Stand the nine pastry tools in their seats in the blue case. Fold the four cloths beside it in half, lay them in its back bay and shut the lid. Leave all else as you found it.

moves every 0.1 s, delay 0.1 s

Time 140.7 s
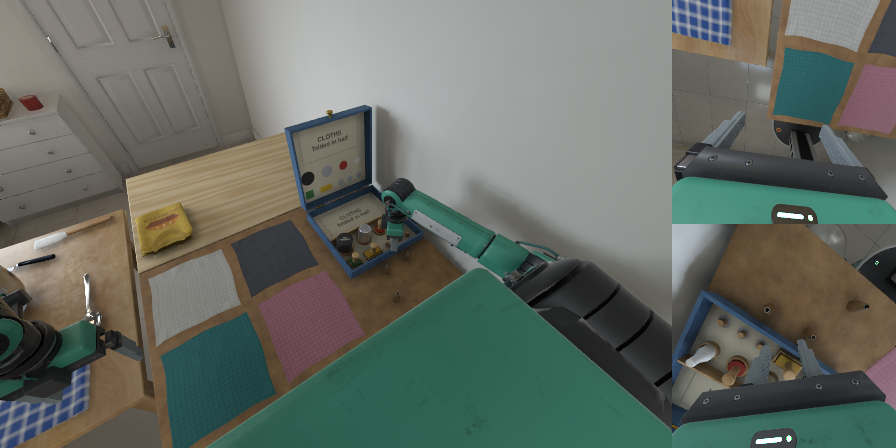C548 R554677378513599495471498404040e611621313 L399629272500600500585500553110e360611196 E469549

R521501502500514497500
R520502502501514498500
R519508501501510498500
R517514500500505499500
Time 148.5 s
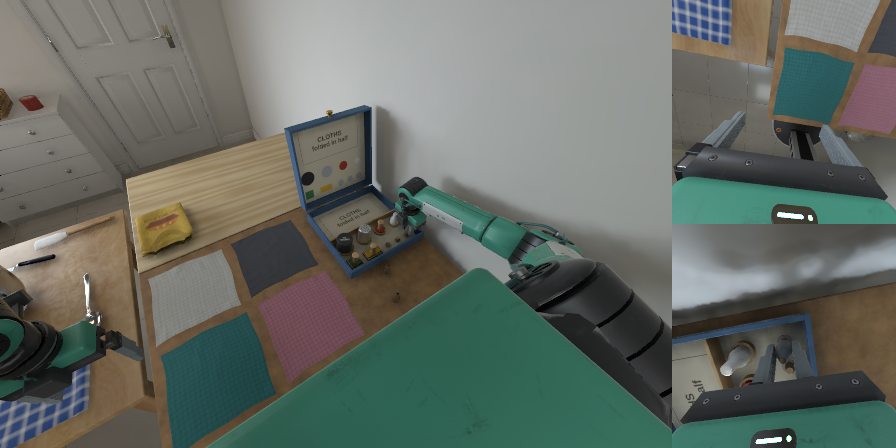C548 R570691404515598509551500414024e610614322 L399629272500600500585500553110e360611195 E469549

R499503499
R499503499
R500504499
R500504499
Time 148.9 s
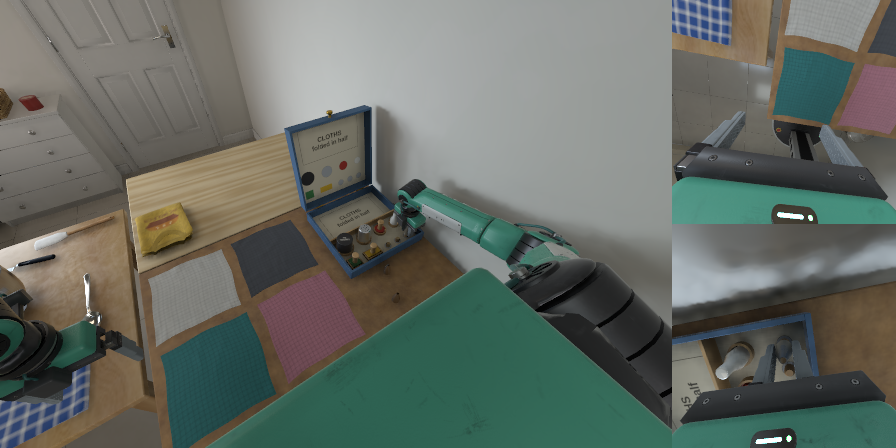C548 R570693404515598509551500414024e609615322 L399629272500600500585500553110e360611196 E469549

R500504499
R500504499
R500504499
R500504499
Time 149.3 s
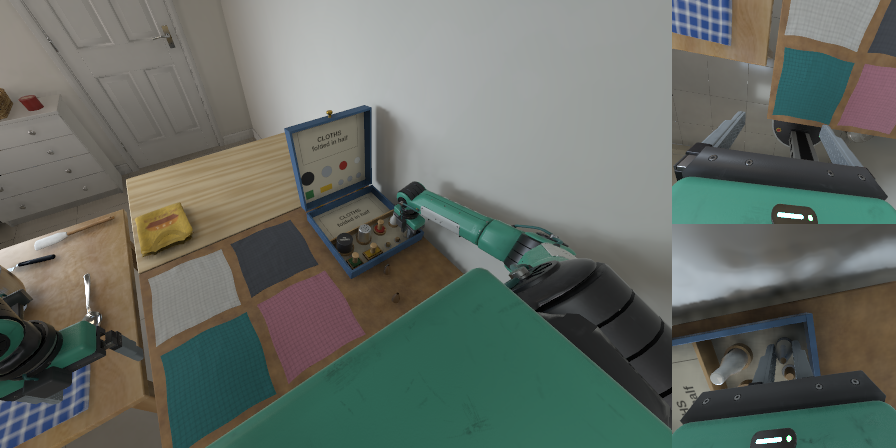C548 R570696404515598509551500414024e608616322 L399629272500600500585500553110e360611196 E469549

R500503499
R500502499
R500499499
hold
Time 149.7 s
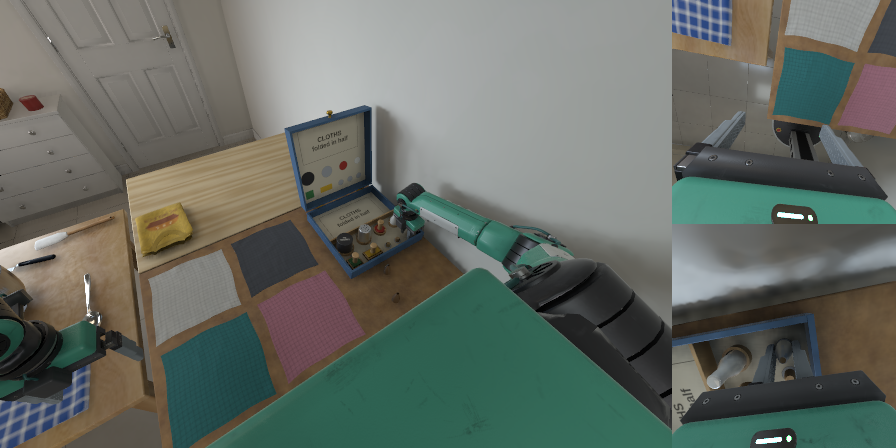C548 R570697405515598509551500414024e608617322 L399629272500600500585500553110e360611196 E469549

hold
hold
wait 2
R500499499500500500508
hold
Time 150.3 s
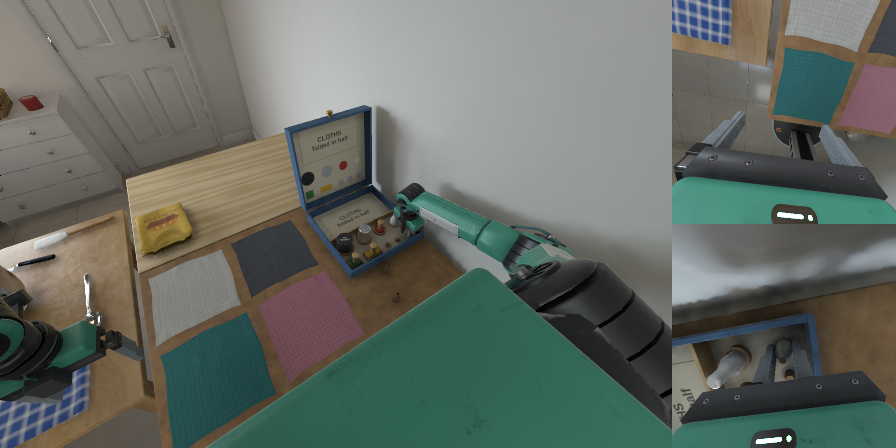C548 R570697404515598509551500414031e608616322 L399629272500600500585500553110e360611196 E469549

hold
R500498499
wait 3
R500489498
R499478498
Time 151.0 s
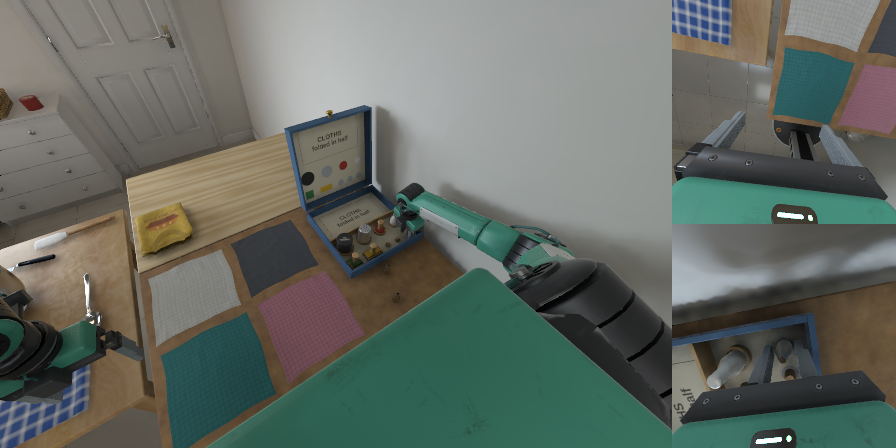C548 R570696404515598509551500414032e608616322 L399629272500600500585500553110e360611195 E469549

R498469497
R496465493499500501503
R491473484499504502500
R485485474499507503500e508500492
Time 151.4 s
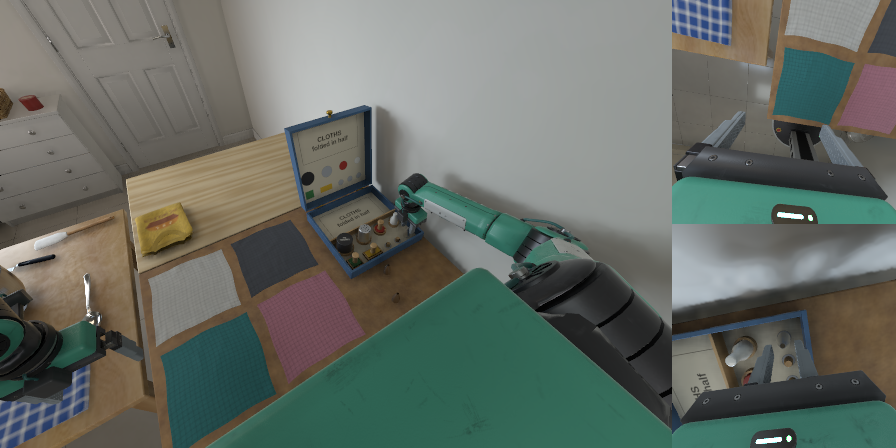C548 R569685403515599509551500414035e612611322 L399629272500600500585500553110e360611195 E469549

R481494467498509504500e506505488
R479498464498510505500e506506488
R478500462498511505500e505507488
R478500462497511505503e505507487
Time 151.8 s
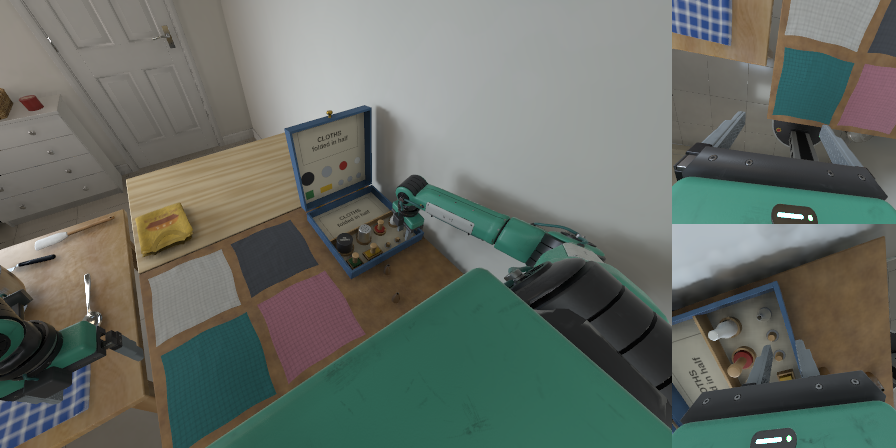C548 R561681390510599505540501408035e617611318 L399629272500600500585500553110e360611196 E469549

R478499463497510505500e504507487
R479500464498510505500e503509486
R481504467499508504500
R485507473499506503500
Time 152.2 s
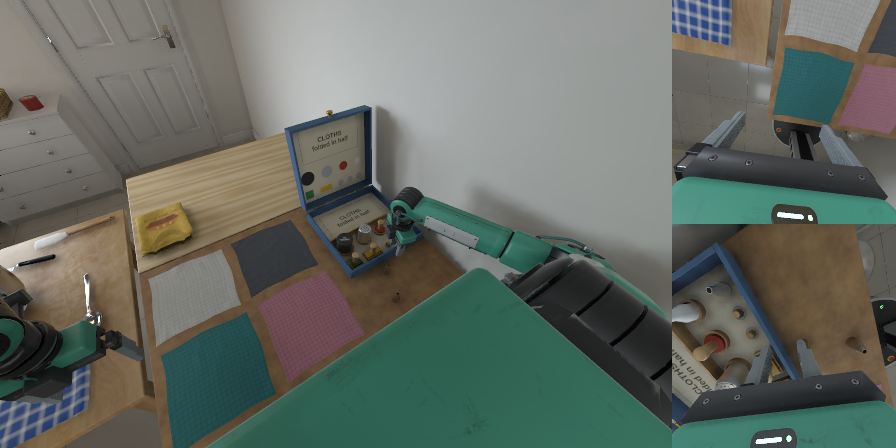C548 R552681374503600501524500403038e619614312 L399629272500600500585500553110e360611196 E469549

R490510481499503502500
R494511488
R497506494
R499501497
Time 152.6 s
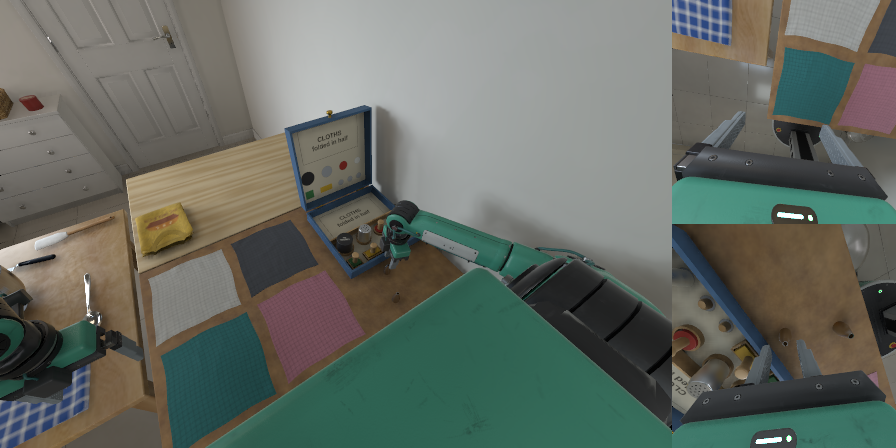C548 R547685366500600500519500402038e619617308 L399629272500600500585500553110e360611196 E469549

hold
hold
R501504499
R501510499
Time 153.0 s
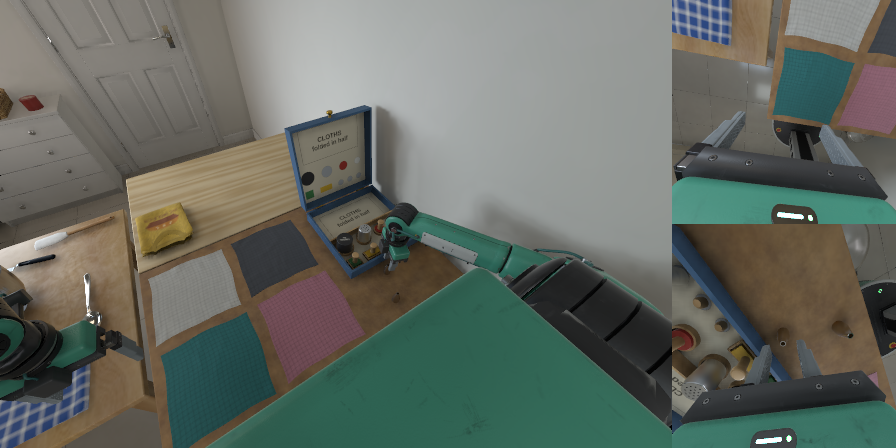C548 R546686365500600500519500402038e619618308 L399629272500600500585500553110e360611196 E469549

R500516500
R500518500500500500497
R501518500
R500516500
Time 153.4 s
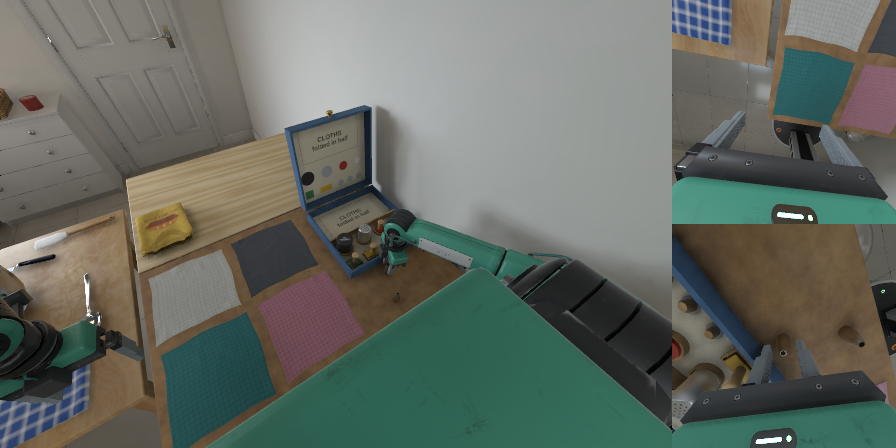C548 R547694365500600500519500402035e617620307 L399629272500600500585500553110e360611196 E469549

R500512499e494508496
R500508499
R500504499
hold
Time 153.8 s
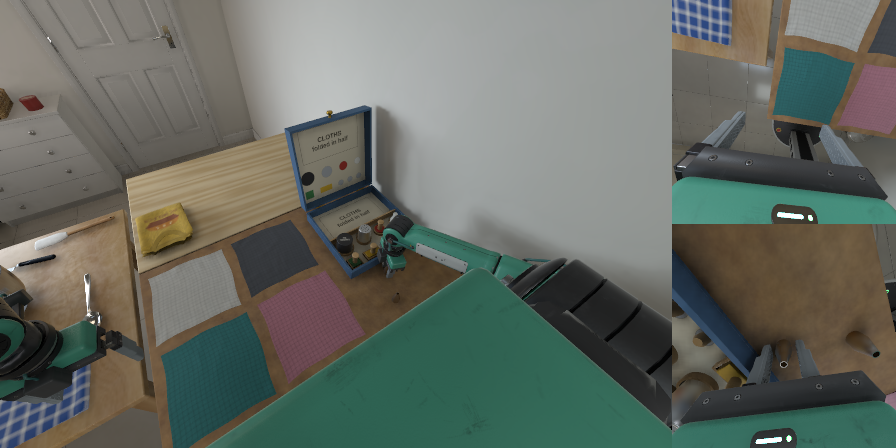C548 R547699365500600500519500402035e615623306 L399630272500600500585500553110e360611196 E469549

hold
R501499499500500500497
hold
R500499499500500500497
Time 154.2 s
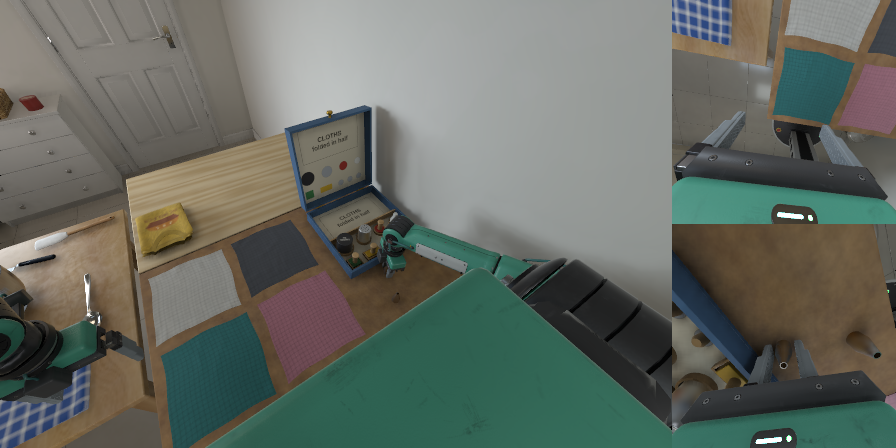C548 R547699365500600500519500402032e615623305 L399630272500600500585500553110e360611196 E469549

hold
R500499499500500500497
hold
R500499499500500500497
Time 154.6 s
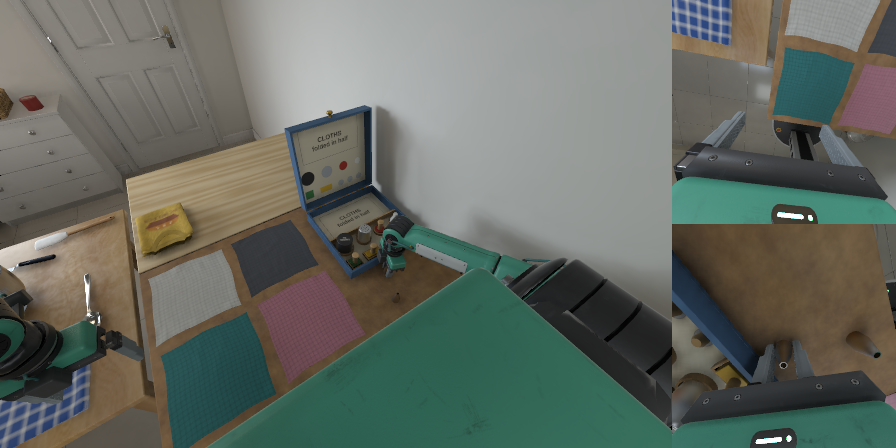C548 R547699365500600500519500402026e615623306 L399630272500600500585500553110e360611196 E469549

hold
R500499499501500500497
hold
R501499499500500500500
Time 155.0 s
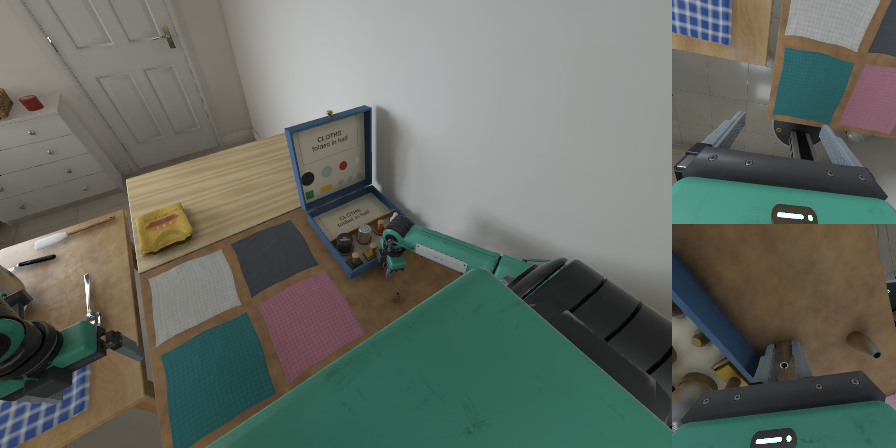C548 R547699365500600500519500402023e615623305 L399630272500600500585500553110e360611196 E469549

hold
hold
hold
R500491499
R500482499
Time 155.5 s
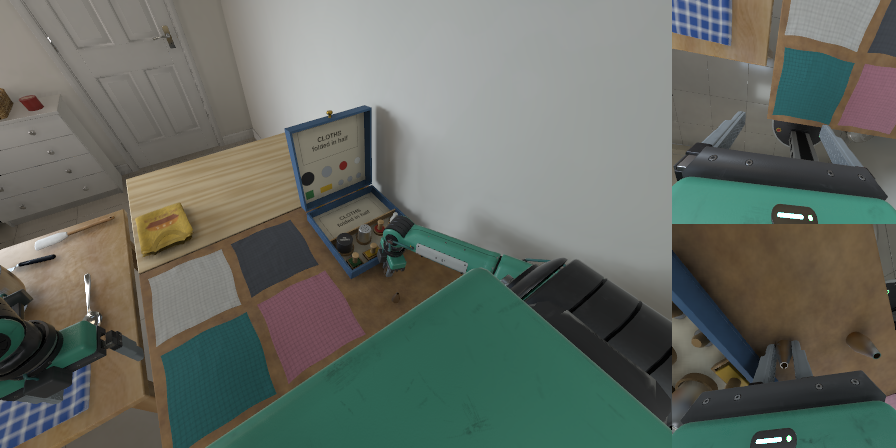C548 R547699365500600500519500402023e615622306 L399630272500600500585500553110e360611196 E469549

R500474499
R501469500
R501468502
R503472505e504492506
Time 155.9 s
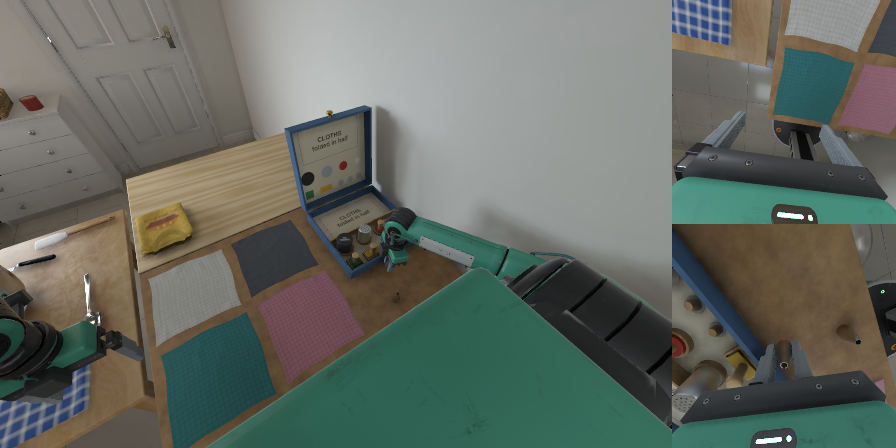C548 R547687365500600500519500402023e619617308 L399630272500600500585500553110e360611196 E469549

R506482513500496500500
R510490522500492500500
R512496527500491500500
R513499529500490500500
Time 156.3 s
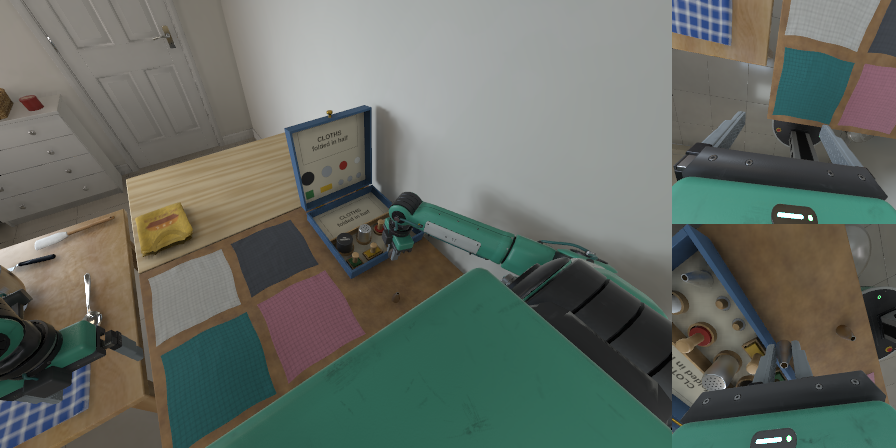C548 R550680373500600500527500404023e619614312 L399629272500600500585500553110e360611196 E469549

R513499530500490500500
R513498530500491500500
R513499529500491500500
R513500529501491500500e490501510
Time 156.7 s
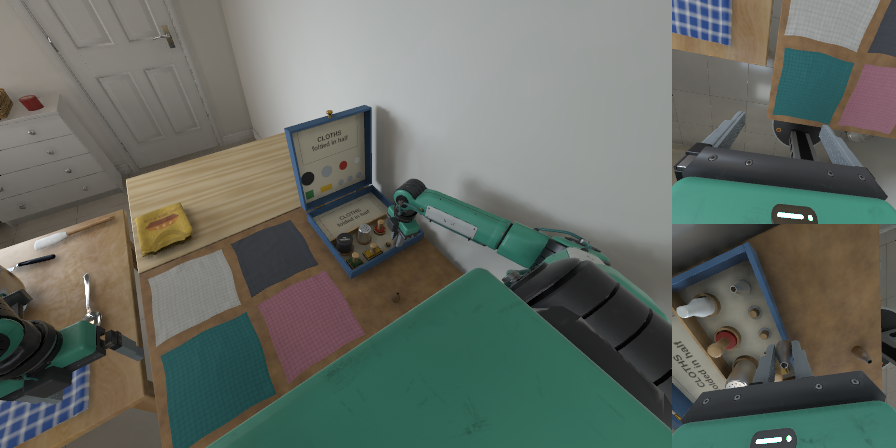C548 R555680385500600499539499408023e617612317 L399629272500600500585500553110e360611196 E469549

R512502526501491500500e489503509
R510506522500493500500
R506513514500496500500
R502519505
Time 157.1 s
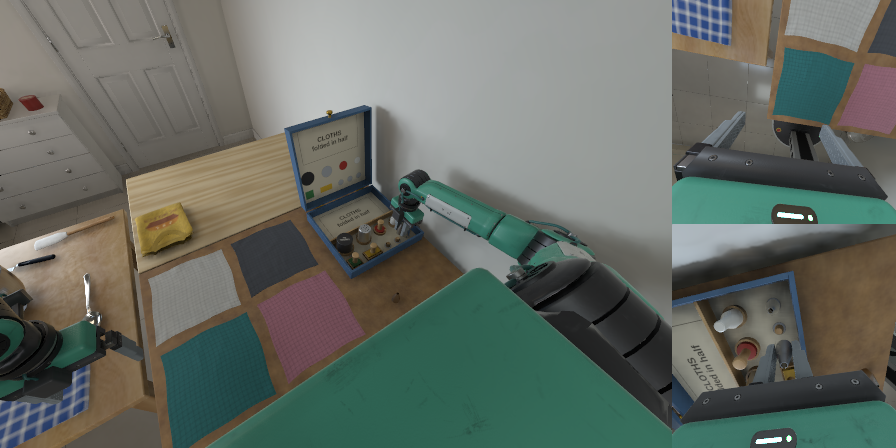C548 R561683398500600499551499414023e611613322 L399629272500600500585500553110e360611196 E469549

R501518500
R501513499501500500500
R500506498
hold
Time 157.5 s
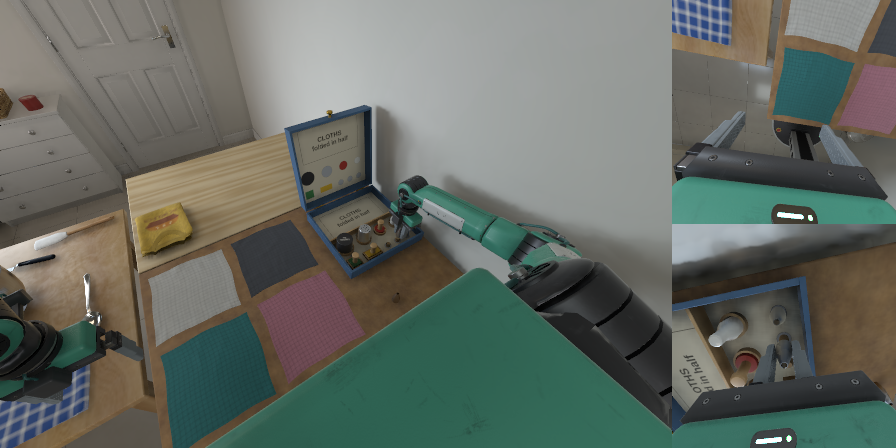C548 R561690398500600500552500414023e610615321 L399629272500600500585500553110e360611196 E469549

R500499499
hold
hold
R500501499
R499503499
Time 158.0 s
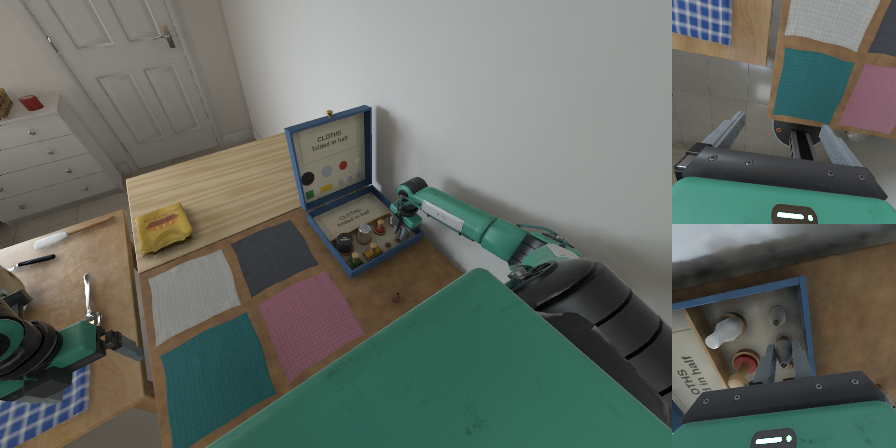C548 R561690398500600500552500414023e610615321 L399629272500600500585500553110e360611196 E469549

R499504499
R500504499
R500504499
R500504499
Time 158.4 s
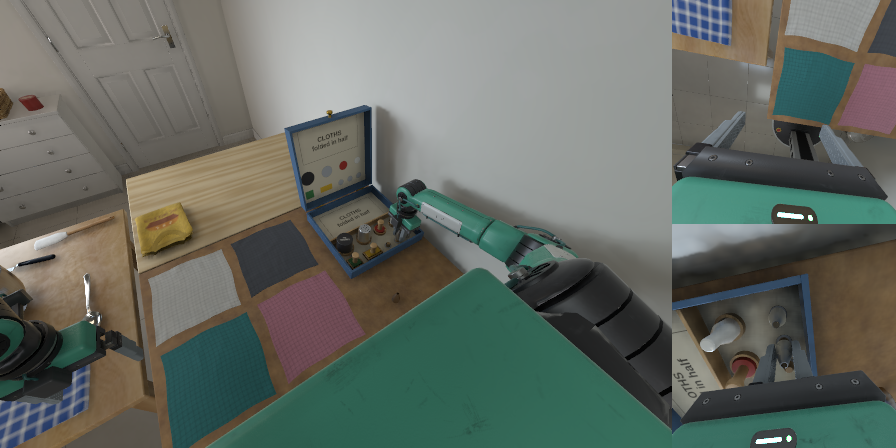C548 R561693398500600500552500414023e609616321 L399629272500600500585500553110e360611196 E469549

R500504499
R500504499
R500504499
R500504499
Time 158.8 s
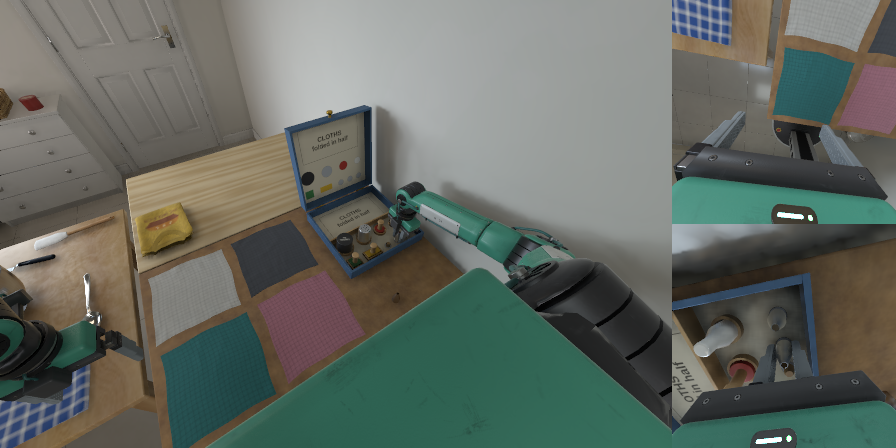C548 R561695398500600500552500414023e608617321 L399629272500600500585500553110e360611196 E469549

R500504499
R500504499
R500499499
hold
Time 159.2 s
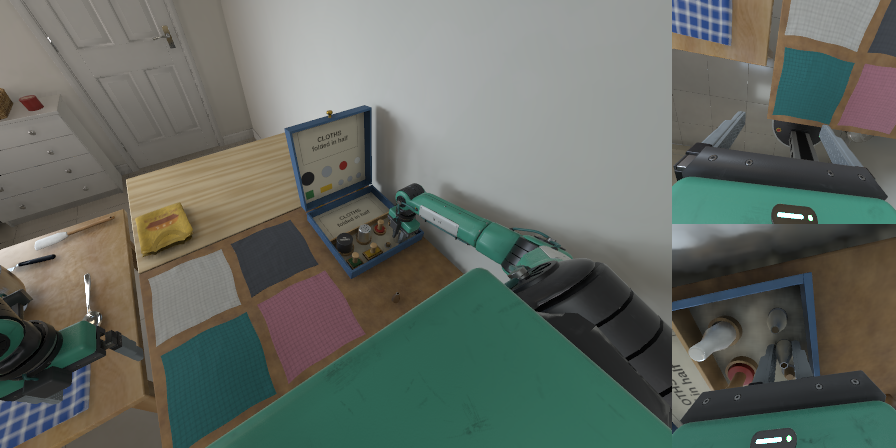C548 R561697399500600500552500414023e607618321 L399629272500600500585500553110e360611196 E469549

hold
hold
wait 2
R500499499500500500509
hold
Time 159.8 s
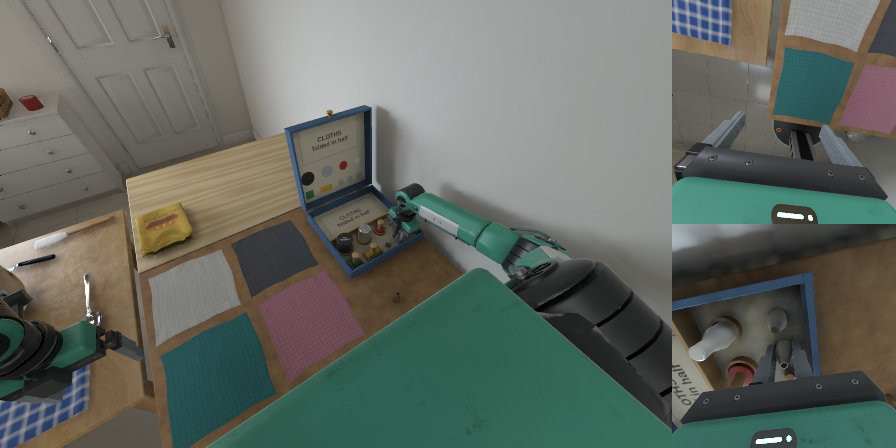C548 R561696398500600500552500414023e607618321 L399629272500600500585500553110e360611196 E469549

hold
hold
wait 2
R500488498
R500477498
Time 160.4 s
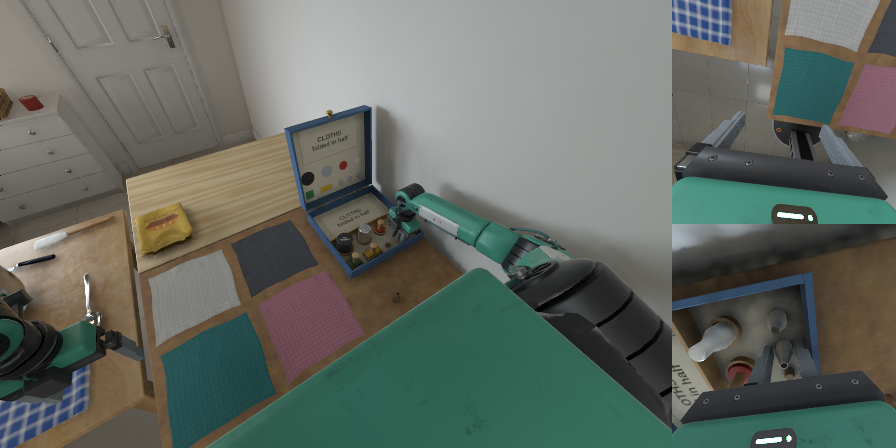C548 R561696398500600500552500414032e607618321 L399629272500600500585500553110e360611195 E469549

R500467498
R499463496500501499500
R497472491500506500500
R494486486500511500503
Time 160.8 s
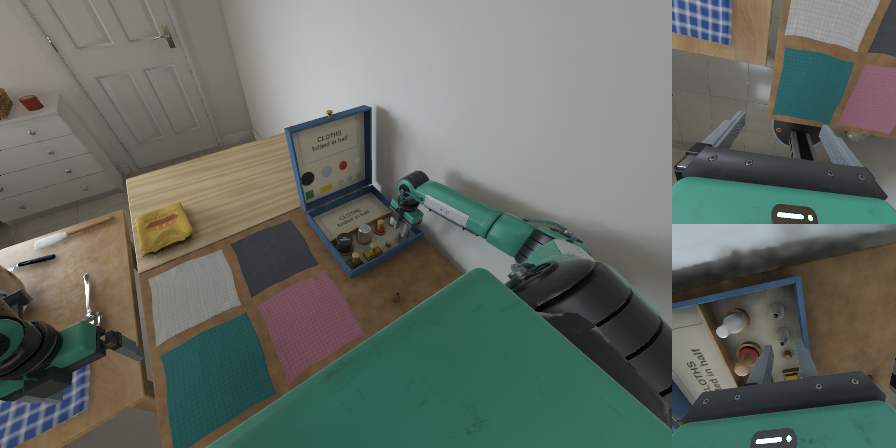C548 R560682397500600500550500413032e612612322 L399629272500600500585500553110e360611196 E469549

R493494482500513500500e504505492
R492497480500514500500
R492499479500515500500
R492499479500515500500
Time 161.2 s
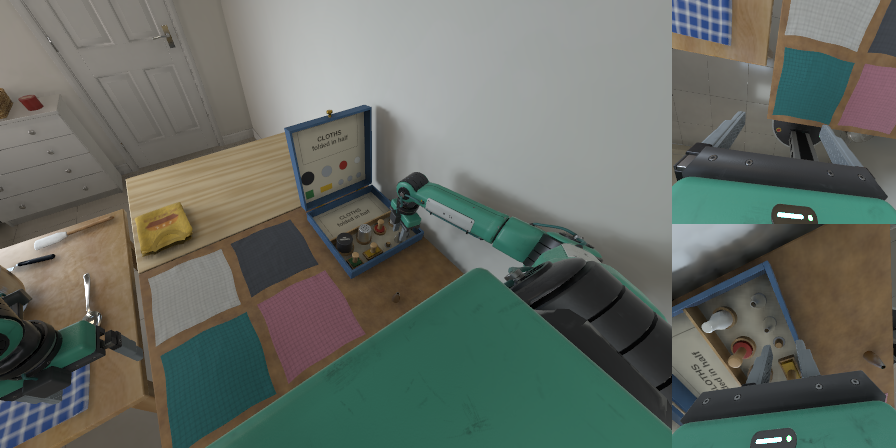C548 R557680389500600500528500404035e616612318 L399629272500600500585500553110e360611196 E469549

R492500479500515500500
R491500479500515500500
R491499479500515500500
R492499480500515500503
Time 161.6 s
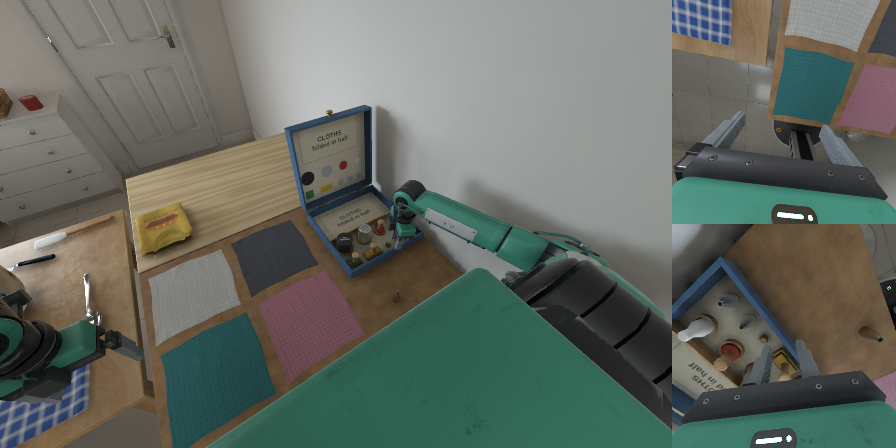C548 R553680380500600500506500400035e618614314 L399629272500600500585500553110e360611196 E469549

R492499480500515500500e499509489
R492499479500515500500e499510488
R492499477500515500500
R493500475500515501500
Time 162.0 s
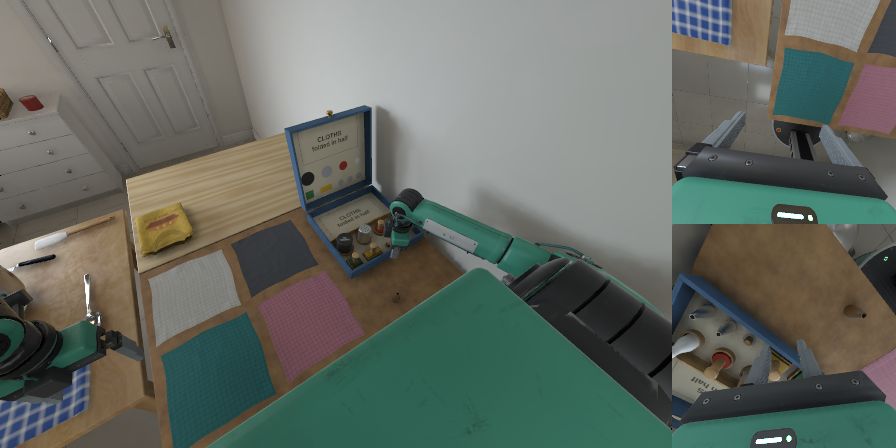C548 R549680371500600500482500402038e618618309 L399629272500600500585500553110e360611196 E469549

R498501468500514500500
R502503461500513500500
R503503458500512500500e512503474
R503503457499512500500e511504473
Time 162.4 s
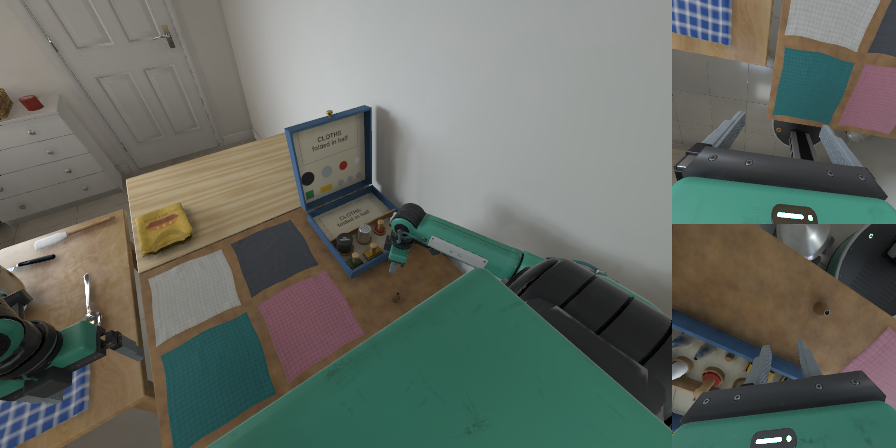C548 R549681357500600501465501407038e622618302 L399629272500600500585500553110e360611196 E469549

R503505461500511500500e509503475
R503509467500508500500e507502478
R502511476e504503484
R501510485
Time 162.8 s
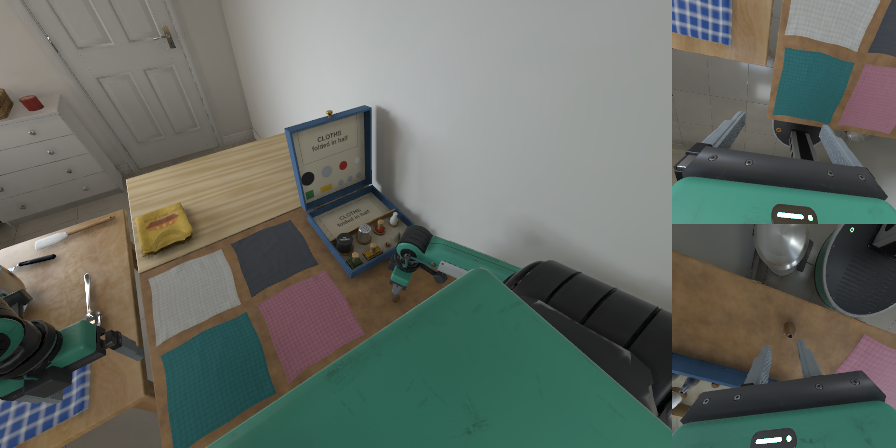C548 R550684342500600500452500412038e626619291 L399629272500600500585500553110e360611196 E469549

R501506493
hold
R500500499
hold
R500499499
